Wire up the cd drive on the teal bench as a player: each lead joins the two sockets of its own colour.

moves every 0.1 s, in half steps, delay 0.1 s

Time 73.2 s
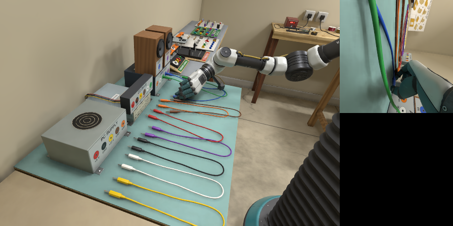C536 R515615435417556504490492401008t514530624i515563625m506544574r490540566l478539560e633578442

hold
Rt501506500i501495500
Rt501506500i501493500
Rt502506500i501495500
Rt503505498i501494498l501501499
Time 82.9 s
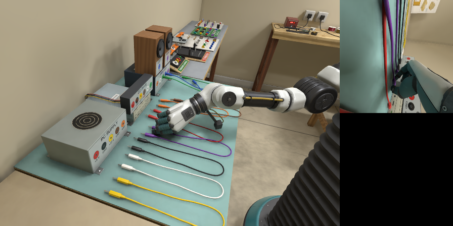C536 R496616381421555527464493407005t513532625i515560626m506543574r490540566l479539559e621581391

Rt502505500
Rt502503499i501496498
Rt503510497i502491496m500500498r500500499l500501499
Rt503515494i502485493m500500497r500500497l501500497
Rt503516494i503483493m500500497l501500497
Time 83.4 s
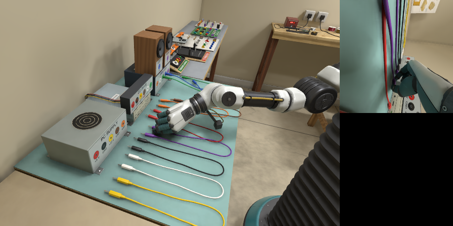C536 R496616381421555527464493407000t513535625i516557626m506543574r490540566l479539559e621581391

Rm500500497r500500497l501500497
Ri503484494m500500497r500500497l500500497
Rm500500497r500500497
Rm500500497r500500497l500500498
hold
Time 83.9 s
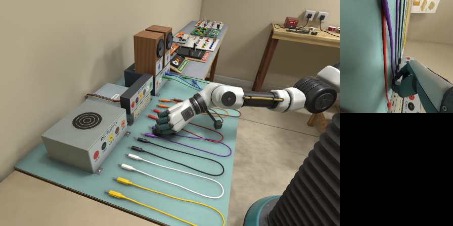C536 R496615381421555527464493407000t513536624i516557626m506544569r491540560l479539554e621581391

R503498499m500500497r500501498l500501498
R503486499
R506470502m500500497r499501498
R511454512t503513496i502486495l500501499
R518450527t503508498i501491497m500501498r499501499
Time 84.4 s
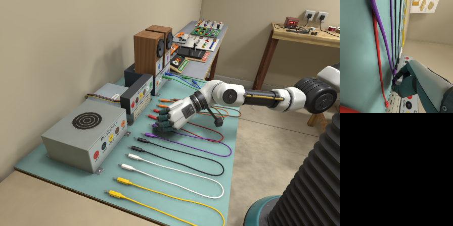C536 R497612381421556526464493407000t513536624i517557626m506544564r490541557l479540552e621581391

R534460551t502506498i500492497r500502499l500501499
R546474572m500501500r500502500l500501500
R553484583t502508498
R555484588500498500500t502511497i501491497
R556484590t502512496i502489496r500500499
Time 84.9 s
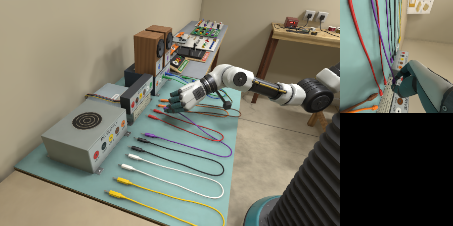C536 R506605398421556526464493407001t514535624i516557625m506545563r490543557l478542551e629588401

R556482590500498500500t502513496i502487496
R557482588t503515496i503485495m500500499
R556484590500498500500t502513496i502487495
R556484590500498500500t502508498i501492497l500500499
R556484590500498500500
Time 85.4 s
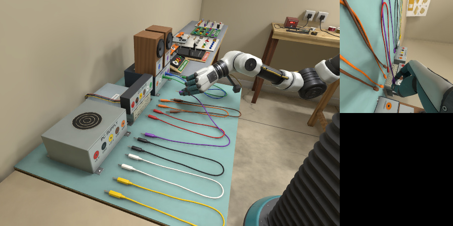C536 R521602422421556525466493406000t514536624i516557626m506545563r490543556l478542551e642590428

R558486591500498500500t502507498m500500501l501500500
R558490591500498500500r500500501l501500501
R555494588500498500500
R554496585
R546498572502498501500
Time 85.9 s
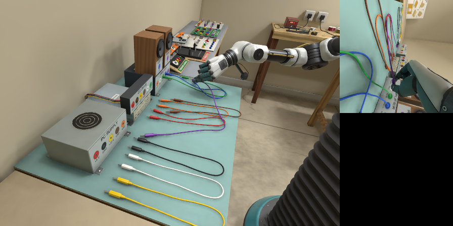C536 R535600446420556523467492406001t514535624i516557626m507545563r490543557l478542551e658574461

R537500559t501508498
R521500539
R503498524
R479494520
R456490523
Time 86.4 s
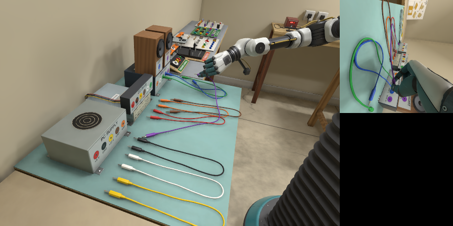C536 R540600458420555523468493405001t514535625i516557626m507545563r490543557l478542552e663554476

R435490531
R420492537m500499501
R418494536
R426498532t501510497i502490497
R450510523t501512496i502488496m500501499r500500499
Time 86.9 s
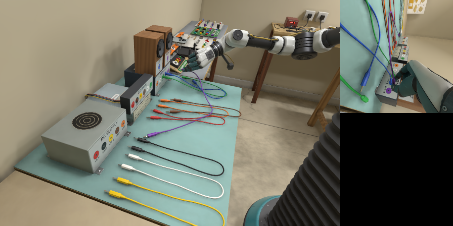C536 R522599468420556523468493405000t514535625i516557626m507544564r490543557l478542552e647565465

R470518513500500500500t501513495i502487495
R482520509t502511497i502488496r500501499l500500499
R484514505t501507498i501492497
R489506501
Rr500500501l500500501
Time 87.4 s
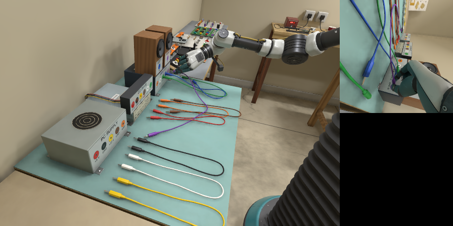C536 R514604471420556522469493405001t513535624i516557626m507545563r490543556l478542551e633566456

R503496499m500499501
hold
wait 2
R499494497499500496500
R494494498498502493500
R494494498
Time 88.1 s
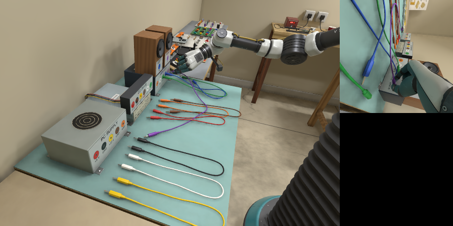C536 R513604471421557522468493405000t513535624i516557625m507544564r490543557l478542552e632566455

R496496499
R496494501
R496494501
hold
hold
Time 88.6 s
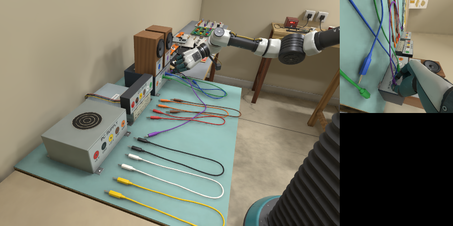C536 R511604471422558523467493406000t513535624i516557625m507544564r490543557l478542552e628565454

hold
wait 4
R501494498t502509497i502491497
R499494497m500501499
R496494499r499500499l501500499
Ri501490497
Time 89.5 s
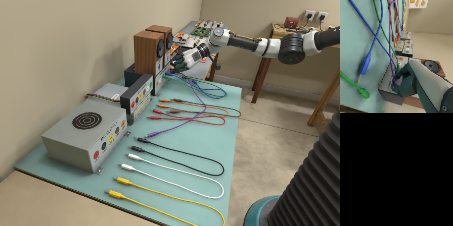C536 R511604471422558523467493406000t514536624i517557626m507545564r490543557l478542552e628565453

Rt501510497i501489496
R500496500t501512496i501487495
Rt501514496i502485495
R501496498500500500500t502516495i503484494
R501494498t503519493i504481492
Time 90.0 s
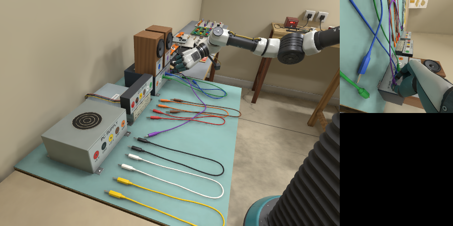C536 R510604472422559523467493406000t514536624i516556625m507545563r489543556l478542551e627565453

R498494499t503520492i504480491
R498496499t502517494i499483493m500500499
R497496497t504517494i499481492
R496494501t505519493i504480491
R496496501i501480491
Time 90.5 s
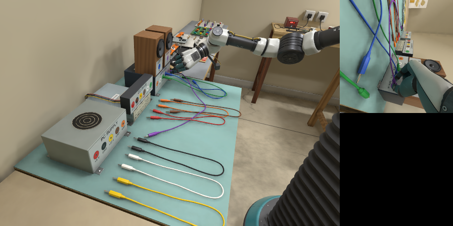C536 R510604472422559522467493406000t512537624i516556626m507545563r489543556l478542551e626564453

R494498498
R492494499
R491494501
hold
hold
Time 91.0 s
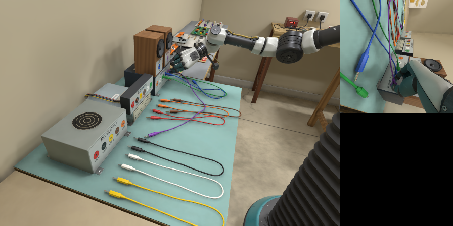C536 R509604472422559522468493406000t514536624i516556625m507545562r489543556l478542551e623563451

hold
R493496502t504526489i504475488
R491496503t505527488i505474487
R487496502
R486496504t504527488i504473486
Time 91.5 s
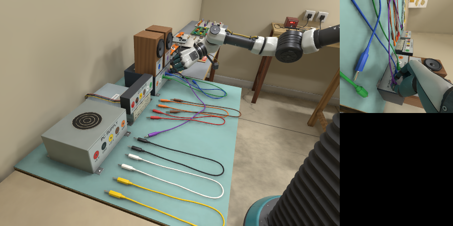C536 R508604472422559522468493406000t514537624i517556625m507545562r489543556l478542551e622562451

R487496502
R492496499
R494496500
R493494502
R494496504
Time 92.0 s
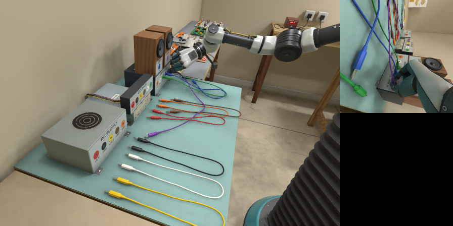C536 R507604473422559522468493406000t515536624i517555625m507545562r489543556l478542551e620561450

R494498504
R494500504
R493502502
R493500502
R493498502
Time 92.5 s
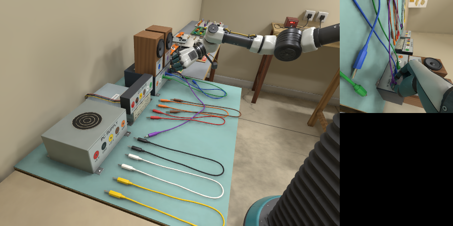C536 R507604473422559522468493406000t515537624i517555625m507545562r489543556l478542551e620560450

hold
R493498502
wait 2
R497496501t501514495i502486494
R502494501t500501500i500499500
R511486497t500498500i500502500
R522476490t500496500i499503500
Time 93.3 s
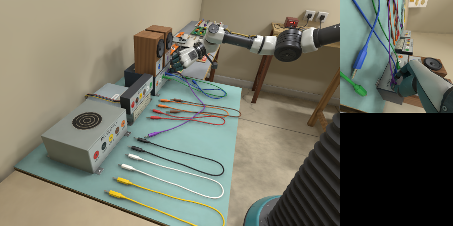C536 R507604473422559522468493406000t515536624i518557626m507545562r489543556l478542551e621561451

R533468475t500494500i499505499m500500502r500499502l500499501
R538466456t500496500m500497504r500500504l501497503
R530474434i499503500m500499505r500499504l501498505
R516486425m500498505l500499503
R506496432i499501500m500500507r501497504l500500502
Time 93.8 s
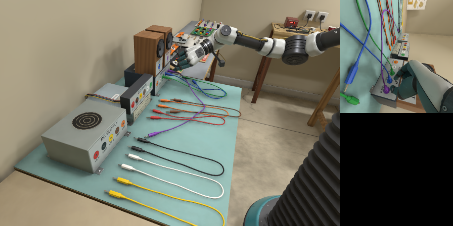C536 R514598465422559523467493406007t515531624i516563625m507543566r490542560l479539554e635568456

R504498451r501498504l500500502
R503498473m499501504r500499504
R503496491l501500502
Rr500500502
Rl500500502
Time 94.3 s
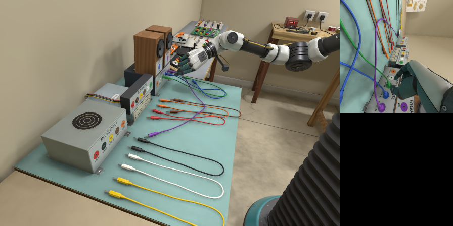C536 R515598455422559523467493406008t515531624i515564625m506543573r490540565l478539557e637572453

Rm500500501l500500502 B500501500
B504507502
B510518506
B517530511
B523542514
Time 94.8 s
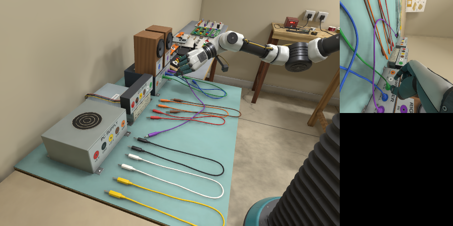C536 R514598451422558522468492406008t515531624i515564625m506543574r490540566l479539560e635572449

B527550517
B529554518
B529553518
B527550517
B523544515
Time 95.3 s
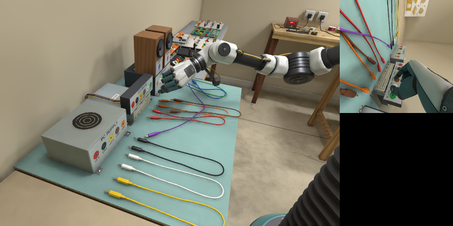C536 R497598411421559517474493404008t515531624i515564625m506543574r490540566l479539560e619572419

B518534512
R506496502 B512522508
B505509504
hold
hold
